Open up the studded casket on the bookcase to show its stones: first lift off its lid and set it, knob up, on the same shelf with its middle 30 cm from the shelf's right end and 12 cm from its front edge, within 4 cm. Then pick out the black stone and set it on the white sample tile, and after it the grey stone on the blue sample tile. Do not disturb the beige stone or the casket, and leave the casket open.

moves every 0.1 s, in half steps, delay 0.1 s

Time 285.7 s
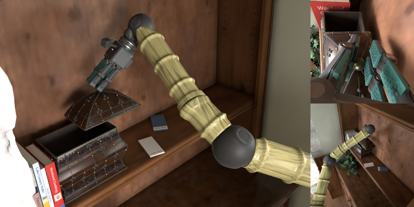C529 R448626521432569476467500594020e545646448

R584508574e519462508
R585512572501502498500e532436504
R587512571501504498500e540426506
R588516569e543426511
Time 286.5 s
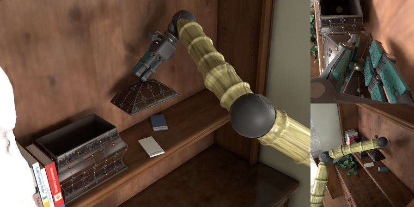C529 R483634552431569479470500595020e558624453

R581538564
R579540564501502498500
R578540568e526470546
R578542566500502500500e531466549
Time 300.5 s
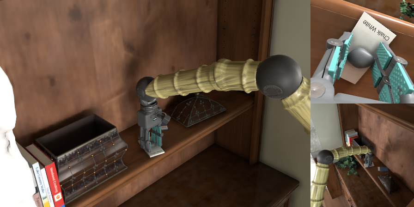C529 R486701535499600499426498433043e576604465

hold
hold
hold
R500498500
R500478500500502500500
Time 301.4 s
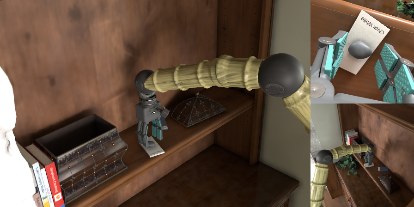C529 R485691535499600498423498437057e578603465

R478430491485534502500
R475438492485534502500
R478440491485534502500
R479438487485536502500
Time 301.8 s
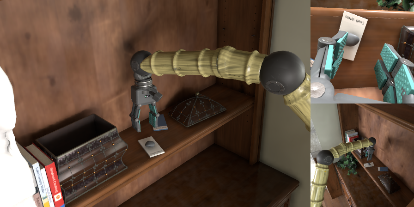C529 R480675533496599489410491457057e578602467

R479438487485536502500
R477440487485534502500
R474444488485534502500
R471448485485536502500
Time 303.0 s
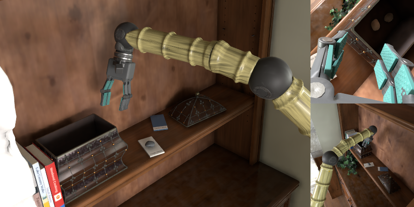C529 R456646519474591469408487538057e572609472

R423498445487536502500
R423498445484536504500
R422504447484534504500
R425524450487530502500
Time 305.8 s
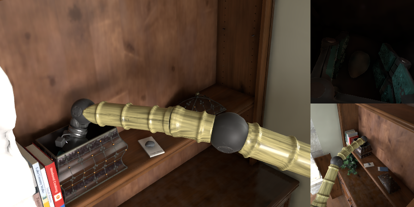C529 R411698491462586466433500574051e545647466

hold
R500502500500500500460
R500502500500500500460
R500502500500500500460
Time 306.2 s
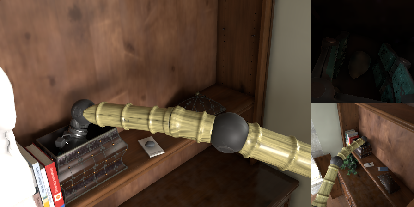C529 R411698491462586466433500574047e545647466

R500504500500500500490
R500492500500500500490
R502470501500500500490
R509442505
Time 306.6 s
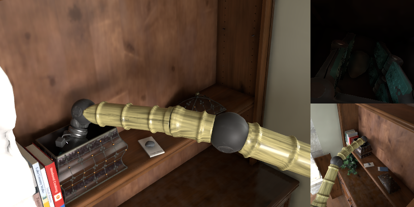C529 R411698491462586466433500574033e545647467

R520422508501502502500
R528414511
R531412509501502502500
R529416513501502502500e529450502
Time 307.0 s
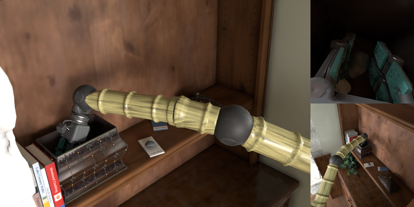C529 R414683493460585466434499575034e549639466

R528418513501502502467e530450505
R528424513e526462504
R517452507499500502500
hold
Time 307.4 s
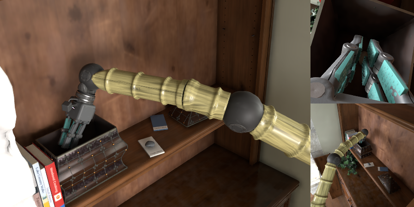C529 R420666495458585468435497576000e555629467

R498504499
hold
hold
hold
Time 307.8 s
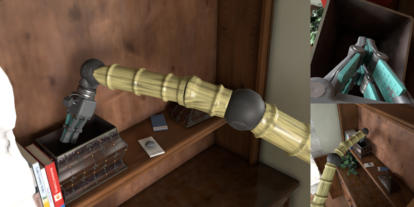C529 R421664496458585467435497576000e555628467

R501498498500500500540
R499500498500500500540
R500502500500500500540
R502500501500500500540
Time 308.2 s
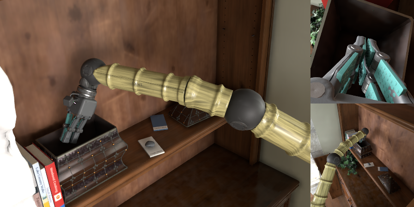C529 R421664496458585467435497576012e555628467

R502498499500500500524
hold
hold
hold
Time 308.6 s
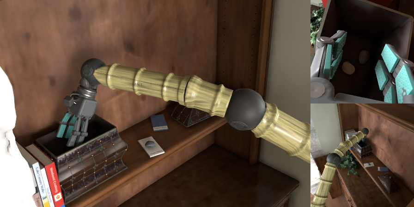C529 R421664496458584467435497576060e555628467

hold
hold
R492522498507502498490
R485546495511504497500
R477562493514504496500
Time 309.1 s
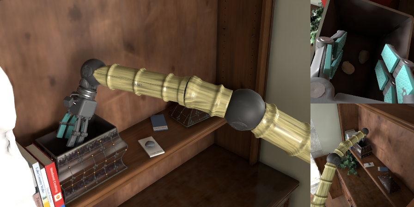C529 R421665496458585469435496576060e555629466

R475564492516504495500
R478566495516504495500
R480566498514504496500
R483564501509502497500
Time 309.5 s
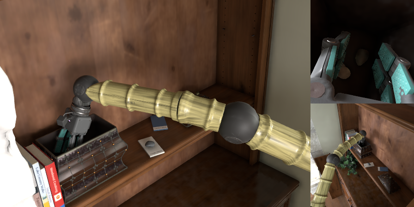C529 R416679495461590480437490577050e550637461

R486558506507502498500
R492550506
R499540502
R502530501
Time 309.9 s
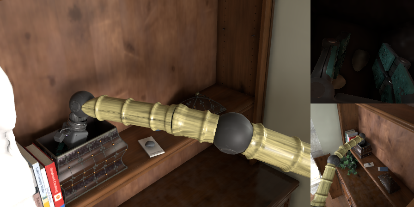C529 R412692496462591485438487577050e546643460

R502520499
R501510498
hold
hold
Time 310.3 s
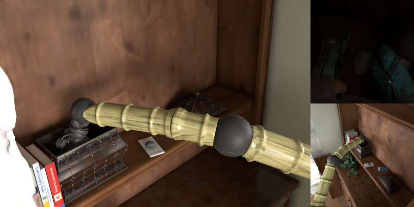C529 R413697496462591485438487577050e546644458

hold
R504502493492496500500
R506504487486494498500
R508506488484494497500
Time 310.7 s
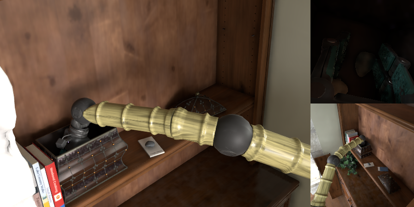C529 R413697495463591481437490577050e546644459

R508506488484494497500
hold
R502500494496498499500
hold
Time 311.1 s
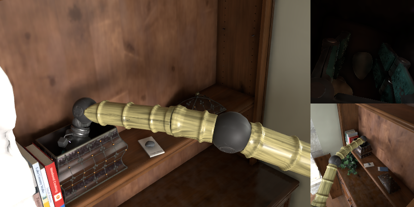C529 R414698493465589472434497575050e546644463

hold
R500500500500500500460
R500500500500500500460
R500500500500500500460
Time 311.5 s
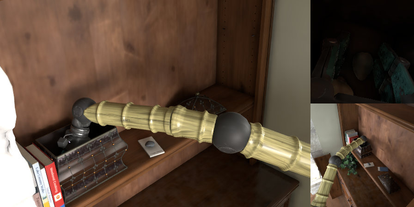C529 R414698493465589472434498575042e546645463

R500502500500500500490
R500500500500500500490
R500484500500500500490
R502462501
R510438503501500502500
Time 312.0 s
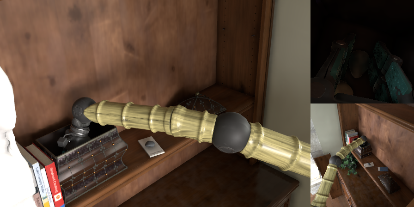C529 R414697493465589472434498575033e546645464

R520422504501502504500
R525414506501502504500e527450500
R527414508501502502500e527452502
R526416512501502502500e525456501
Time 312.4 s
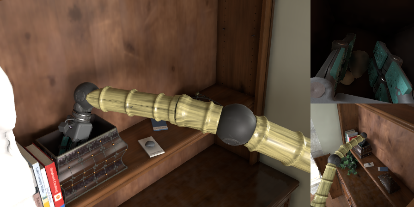C529 R417682494463589472435496576033e550637464

R524418509501502502500e525460499
R525418508501502502500
R525418508501500504500
R523428507501500504500
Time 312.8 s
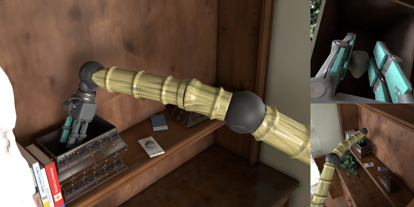C529 R423664497460588474436494577033e555628464

R517442507
R510468503
R502488501
hold
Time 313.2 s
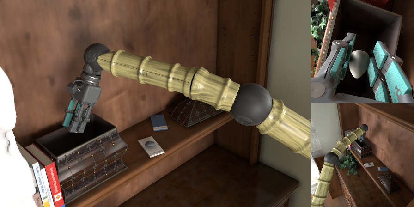C529 R426652498459587474436493577033e559623465

hold
R519496518
R537494543
R554492564
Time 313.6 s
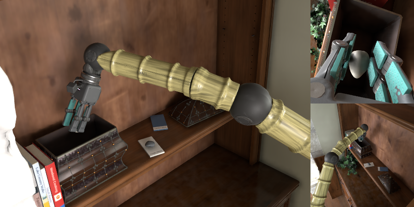C529 R427652500459587474436493577033e559622465

R565494576501500498500
R569494584499500496500
R569494584499498496500
R569496584499498496500
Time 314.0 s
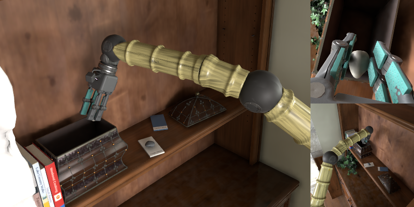C529 R440651515459587474436493577033e566614468

R569496584e530474540
R569504584501500496500e529478542
R569514584501498496500e526482539
R565528581
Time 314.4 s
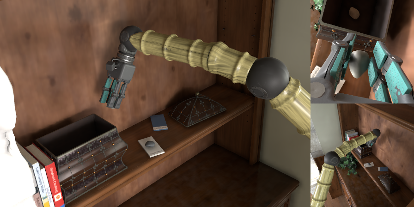C529 R455651534461588473435495576033e573609476

R562538577499500498500
R559550572499500496500
R558558570
R555564567
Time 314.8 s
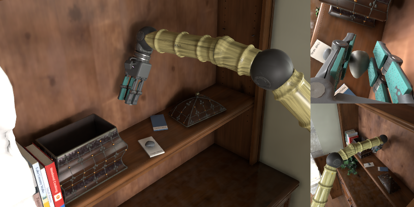C529 R468659551463589472435497576033e577606484

R554566564501500498500
R554566563
R554566563501498498500
R549564559
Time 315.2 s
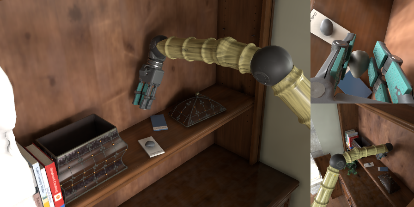C529 R480673565464589472435498576033e579607491

R543562551501500498500
R531558537
R520556523501500498500e501512525
R512548510
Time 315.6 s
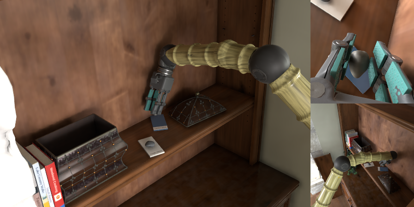C529 R489687577465589471434498575033e580609498

R507542504
R502530501
R501522498
R501510496
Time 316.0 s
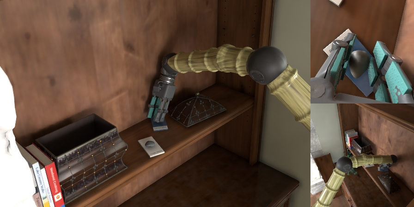C529 R491697579465589471434499575033e579612501

hold
hold
R501498498
hold
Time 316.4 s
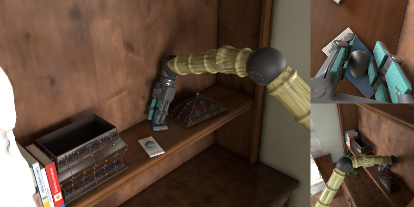C529 R491698578465589471434499575033e579612501

hold
R499498498
hold
hold
hold
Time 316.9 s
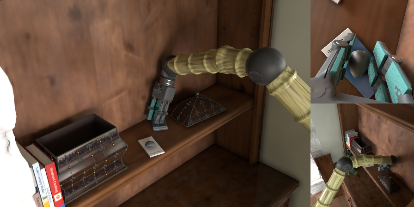C529 R490698578466589471434499575033e578612501

R501498498500500500517
hold
hold
hold
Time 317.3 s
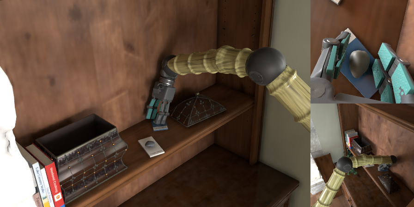C529 R490698578466589471434499575050e578612501

hold
R501498498
R501484498
R501460498
R511436491499502502500
R529422480499506504500
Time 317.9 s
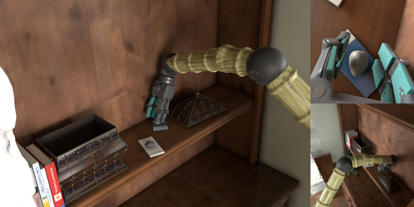C529 R490694579465589471434499575050e579611501

R547418468496512505500
R563426459496516507500
R571434453493520508500
R573438451493520508500
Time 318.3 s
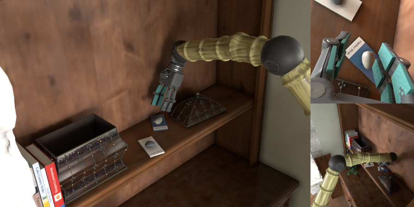C529 R499678573459587473441498580050e589599492

R573438451493520508500
R573438451493518508500
R573440451493518508500
R573440451494518506500e539470407
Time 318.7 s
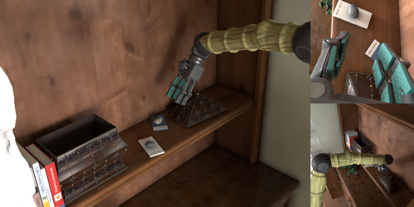C529 R515665563449582476454498589050e605586477

R568444454494518506500e500490389
R557448457494516506500e480504394
R546458466496514505500e485506418
R539468476497510503500e504500445
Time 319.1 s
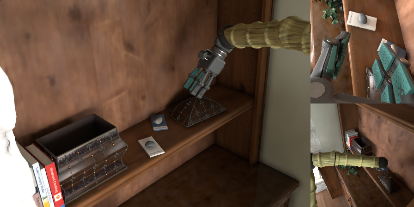C529 R530653553441578480466499594050e609582456

R527480485498506501500
hold
hold
hold
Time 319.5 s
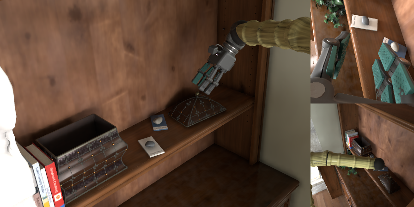C529 R536648549438577482472499596050e610581448

hold
hold
hold
hold
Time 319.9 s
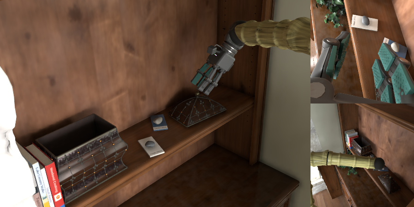C529 R536648549439577482472500596050e610581448

hold
hold
R502498499
hold
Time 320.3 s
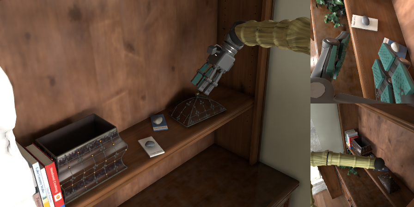C529 R535648549439577482472500596050e610582448

hold
hold
hold
hold
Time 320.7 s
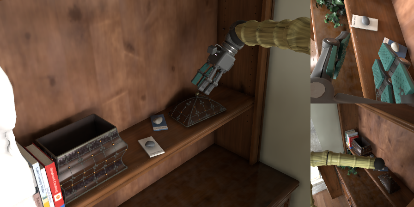C529 R536648549439577482472500596050e610581448

hold
hold
hold
hold
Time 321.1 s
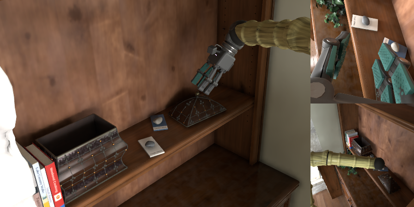C529 R536648549439577482472500596050e610581448

done
